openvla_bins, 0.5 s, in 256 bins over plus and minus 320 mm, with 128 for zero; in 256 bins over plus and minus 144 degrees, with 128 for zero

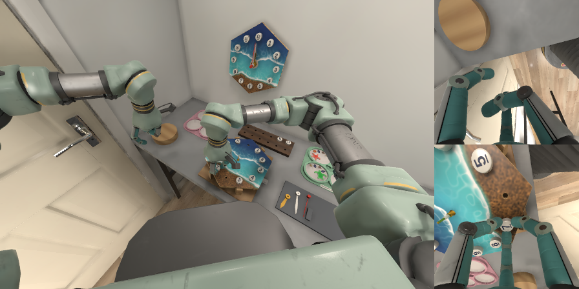R 1 86 567, 0 65 76, -99 11 -10, 18, tips 0 -17 146, 15 9 146, -15 9 146. L -248 -25 559, -18 58 79, 91 40 -9, 46, tips 0 -29 102, 28 -16 147, -28 -16 147. Base. Camera 559, 0 -65 -76

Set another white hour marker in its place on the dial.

130 121 122 128 127 127 58 128 124 129 132 130 129 124 130 129 128 128 128 128 128 128 82 128 128 128 128 128 128 128 128 128 128 128 128
